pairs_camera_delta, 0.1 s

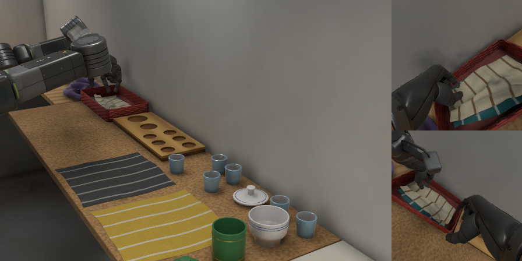R -322 -171 1754, -6 90 43, 82 -20 54, 48, tips 15 4 125, 15 90 125, 6 44 75, -10 41 66, -21 39 60. L -326 -162 1957, 1 97 24, -91 11 -40, 3, tips 15 -34 124, 16 -60 125, 6 -44 74, -10 -40 66, -21 -39 59. Base. Camera 602, 0 -94 -35

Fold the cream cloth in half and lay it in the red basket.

R: position x=+0 y=+0 z=+0 grip=-1 thumb thumb_x=+0 thumb_y=+0 thumb_z=+0 index index_x=+0 index_y=+0 index_z=+0 middle middle_x=+0 middle_y=+0 middle_z=+0 ring ring_x=+0 ring_y=+0 ring_z=+0 little little_x=-1 little_y=+0 little_z=+0 | L: position x=+4 y=+17 z=+9 rotation rx=+0.2 ry=+0.0 rz=-0.1 grip=+2 thumb thumb_x=+0 thumb_y=+2 thumb_z=+0 index index_x=+0 index_y=-2 index_z=+0 middle middle_x=+0 middle_y=+0 middle_z=+0 ring ring_x=+0 ring_y=+0 ring_z=+0 little little_x=+0 little_y=+0 little_z=+0 | base forward=+0 left=+0 turn_left=+0.0
